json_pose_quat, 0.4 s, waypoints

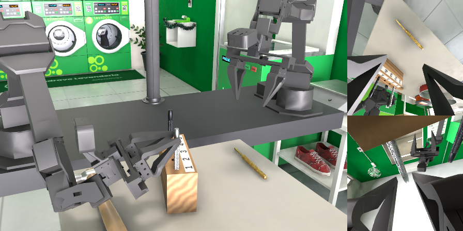R 488 -209 149, 3 91 41, -100 2 1, 28. L 392 22 166, 10 -23 -97, 91 41 -1, 66. Camera 974 -408 396, -86 36 -36, 39 92 0
{"right": {"position": [0.488, -0.209, 0.149], "rotation": [0.599, -0.375, 0.391, 0.590], "gripper": 0.028}, "left": {"position": [0.392, 0.022, 0.166], "rotation": [0.104, 0.538, 0.833, -0.072], "gripper": 0.066}}

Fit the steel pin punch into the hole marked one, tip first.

{"right": {"position": [0.487, -0.245, 0.194], "rotation": [0.601, -0.380, 0.387, 0.587]}, "left": {"position": [0.391, 0.023, 0.166]}}
